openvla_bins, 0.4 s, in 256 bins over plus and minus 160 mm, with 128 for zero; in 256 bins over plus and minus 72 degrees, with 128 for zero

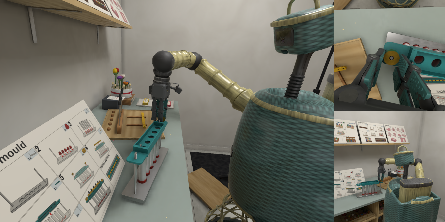R -34 21 787, -9 93 34, -33 30 -90, 29. Base. Camera 474, 8 -93 -35

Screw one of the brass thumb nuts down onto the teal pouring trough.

135 126 134 121 203 156 52 128 128 128
